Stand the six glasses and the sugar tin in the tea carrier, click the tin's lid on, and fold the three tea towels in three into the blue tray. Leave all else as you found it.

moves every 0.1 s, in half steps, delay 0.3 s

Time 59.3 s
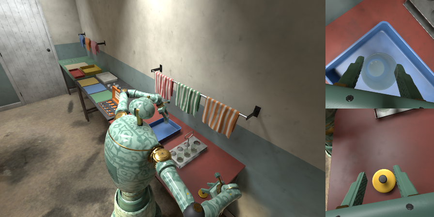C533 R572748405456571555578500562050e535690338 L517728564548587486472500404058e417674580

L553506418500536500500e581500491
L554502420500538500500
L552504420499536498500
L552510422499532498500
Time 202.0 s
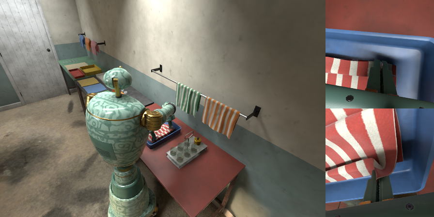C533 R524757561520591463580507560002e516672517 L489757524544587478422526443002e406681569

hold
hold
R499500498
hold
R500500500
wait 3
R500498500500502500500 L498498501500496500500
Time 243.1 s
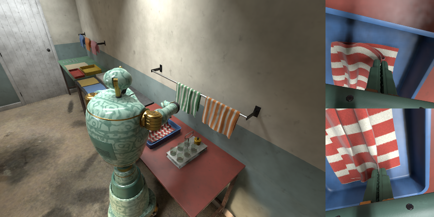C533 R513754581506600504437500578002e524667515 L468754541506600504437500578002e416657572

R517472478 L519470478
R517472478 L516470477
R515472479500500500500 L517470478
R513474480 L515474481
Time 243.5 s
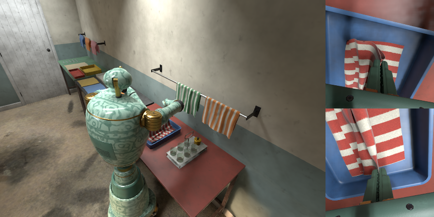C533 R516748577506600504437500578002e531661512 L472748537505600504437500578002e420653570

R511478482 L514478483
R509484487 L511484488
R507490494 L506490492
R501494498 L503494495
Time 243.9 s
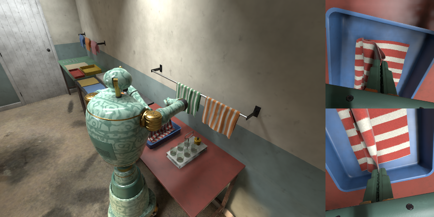C533 R519742573506600505437500578002e538656508 L475742532505600504437500578002e423650568

hold
hold
hold
hold
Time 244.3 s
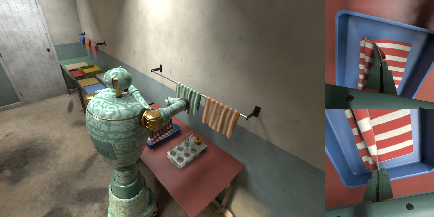C533 R521740571506600504437500578002e540654506 L477739531505600504437500578002e425649567

L500498500
R499496498 L500494500
R499490498 L499490498
R501486498 L499488498
R501484498501500502500 L499486498499498498500
R501482498 L499484498
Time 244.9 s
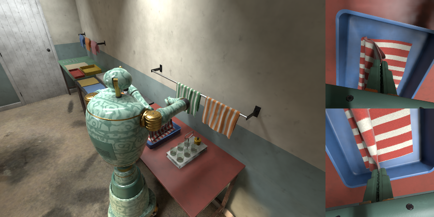C533 R521739571506600504437500578002e540654506 L477739531505600504437500578002e424649567

R499484498 L499484498
R499486498 L500486500
R500490500 L500490500
R500492500 L500494500
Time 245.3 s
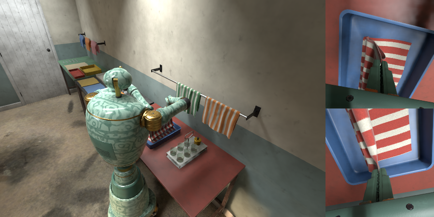C533 R521736571505600505437499578002e541652505 L477736530506600504437501577002e424647568

L500496500
hold
hold
hold
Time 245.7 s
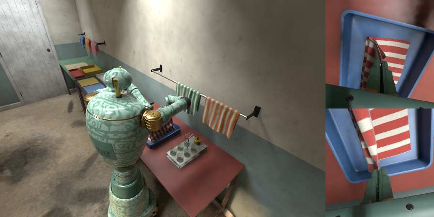C533 R521734571505600505437500578002e541651505 L477734530506600504437500577002e423645568

hold
hold
hold
hold
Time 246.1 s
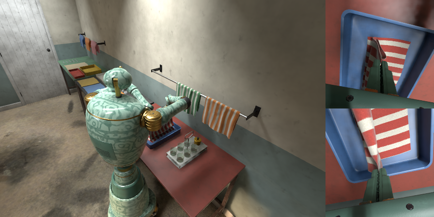C533 R521734571505600505437500578002e541651505 L477734530506600504437500577002e423645568

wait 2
R497502503 L496502501502500499500
R493504506 L493504506
R489508512 L489510512
R486514517501498498500 L486514517
R481518522 L481518520500502500500
R480520523501500498500 L478520523501502498500e481502512
R478522525 L478522525
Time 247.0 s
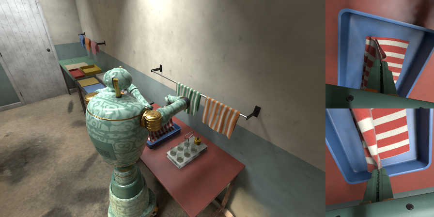C533 R520735572505600504437500578002e540652506 L476735532506600505437500577002e422646569

R480524523 L480522523502500499500
R483526522503500497500 L481524522502500499500
R485526519 L483526520
R486528517 L484528517501500498500
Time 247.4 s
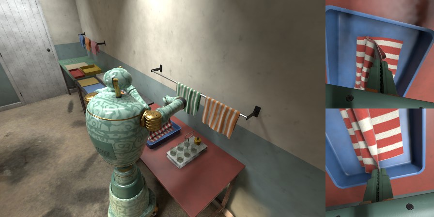C533 R516740577506600505437500578002e534656511 L472739537507600505437500578002e419647571

R486528517501500498500 L486530515503500497500
R487528514503500497500 L487530514
R487528514 L487528514501500498500
R489528514 L489526514501500498500
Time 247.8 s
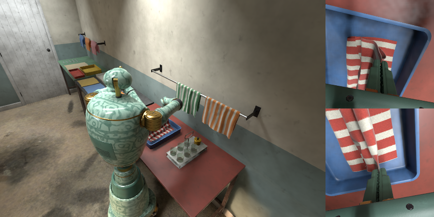C533 R512746581508600506437500578002e527661515 L468745541508599507437500578002e415650573

R489526512501500498500 L488528510
R490524509 L490528509502500499500
R493526506501500498500 L493526506
R496524507 L495524506501500498500
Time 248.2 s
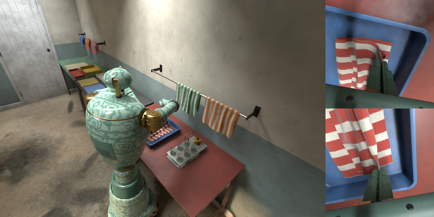C533 R510752584509599507437500578002e521666517 L466751545510599508437500578002e413654574

R493524506502500499500 L495524506
R493520506 L495522504
R495518504501500498500 L495520504
R499512502 L497514503
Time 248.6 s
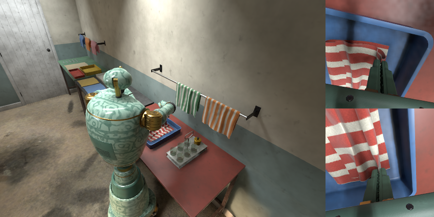C533 R508758586510599508437501578002e515671518 L465757546510599509437500578002e412658574

R498508501 L498508501
R500506500
hold
hold
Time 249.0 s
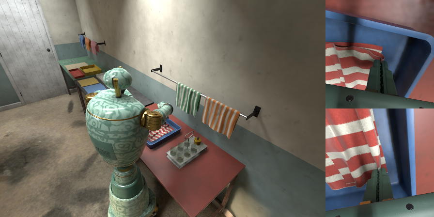C533 R507761588511599509437500578002e511674519 L464761547511599509437500578002e411661574

hold
hold
R500500500500500500516 L500500500502500499516
hold
hold
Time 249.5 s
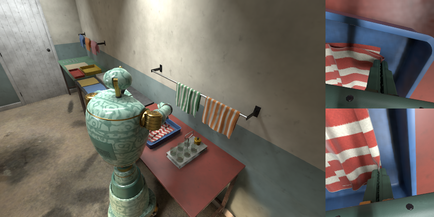C533 R507762588511599508437500578002e510675519 L464762547511599509437500578002e411662574

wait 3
R499492498 L501494498
R501486498 L501488498
R503478495 L503478497498500501500
R504472493501500502503 L503470495498500501503e501474504
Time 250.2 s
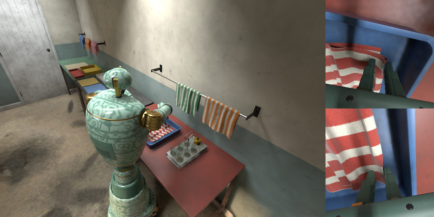C533 R507762588511599508437500578018e510675519 L464762547511599510437499578018e411662574

R504462491501502502500 L505464494499498498500e501468504
R503458489501506502500 L507460494499494498500
R502460487501514504500 L509460495499488498500
R502462487500520506505 L508464493498484499505
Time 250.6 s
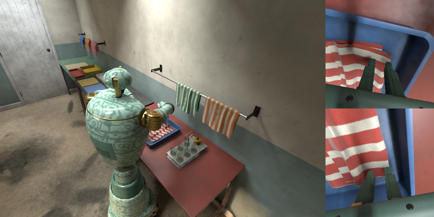C533 R508758587511599509437500578021e515671518 L464758547511599509437500578021e411659574

R502466485500528506500 L509466495499478498500
R501468481498534507503 L511468495499472498503
R501468481498534509500 L511468495499470496500
R501468481498536509500 L511468495501470496500
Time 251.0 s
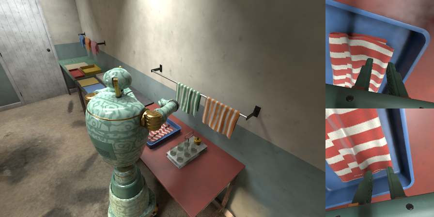C533 R508750585509599509444498583026e522664517 L466750546512599509432502573026e411653575

R501468483500536508500 L511468495501468496500
R501468483500536508505 L511468495499468496505
R501468483500536508500 L511468495499470496500
R501468483498536509503 L509470495501470496503
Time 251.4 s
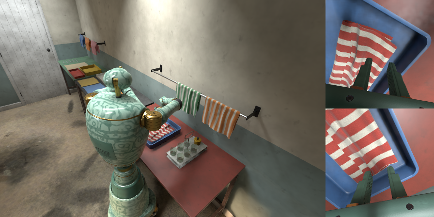C533 R509743581505600506467496594029e528659514 L468743545512599511418504557029e411651575

R501468481498536509500e527492479 L511470495501470496500
R501468481498534509503 L511468495501470498503
R501468483500534508500 L511468495499470498500
R502468485500536508500 L509468495499470496500
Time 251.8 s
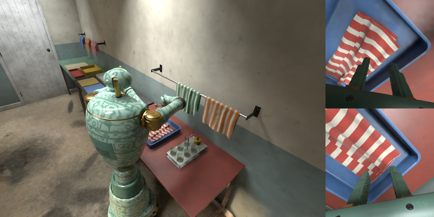C533 R509736577501600505494495600037e534656511 L470736544512598514407507536037e411649575

R501468483498536509500 L509468495501470496500
R501468483498536509505 L511468495501470496505e511482495
R501468483500536508500 L511470495499470496500
R501468483500534508500 L511470495499470496500
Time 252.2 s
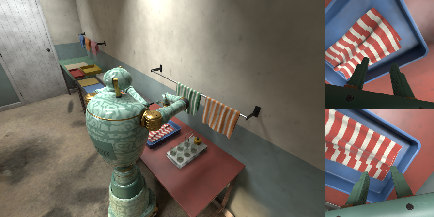C533 R510730574496600506520495598040e540653506 L473730543511598516401509515040e413647574

R500472485498530509500 L507472496501472498500
R500478487498526507500 L507476496501476498500
R501484489499520504500 L505482496499484498500
R498490494501512502500 L503488497499490498500
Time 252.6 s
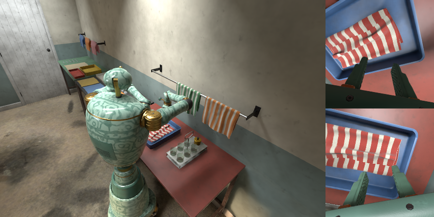C533 R510723570491599508545497589045e545651502 L475723542511598518401512492045e415644573

R499494498
hold
hold
hold
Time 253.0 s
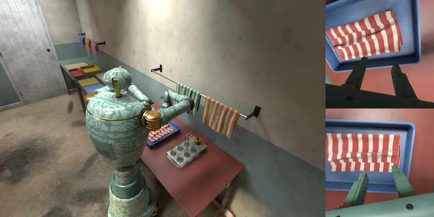C533 R510720568489599509558499581045e547650499 L476719541510598519403514479045e416643572

B500500496
B500500485
B500500470
B499500455
B499500443
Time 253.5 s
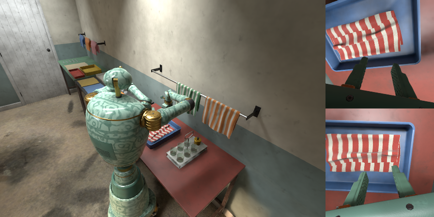C533 R510719568489599509559499581045e547650498 L476719541510598519403514479045e416643572

B499500434
B500499429
B500499429
B499500433
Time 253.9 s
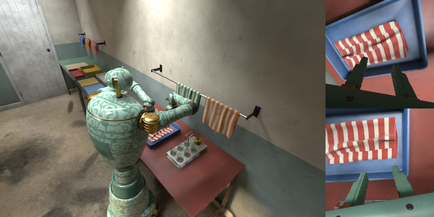C533 R522719557490599510568499573045e550650483 L485719534512598518401514491045e429643573

B499500441
B499500452
B500500467
B500500483
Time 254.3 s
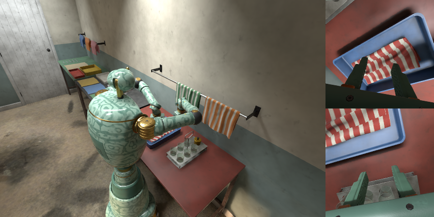C533 R539719535492599512582500558045e551650458 L498719521515598515402514511045e451643570

hold
hold
hold
hold
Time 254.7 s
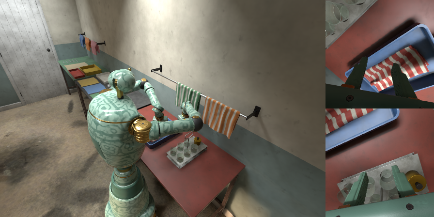C533 R546719523493599513587499549045e550650445 L503719513517598514403514522045e462643567

R500496500 L499496502500504500500
R500492500 L498492507502508501500
R499486498501498498500 L495486512503516503500
R499480496501496496503 L494480516505524503503
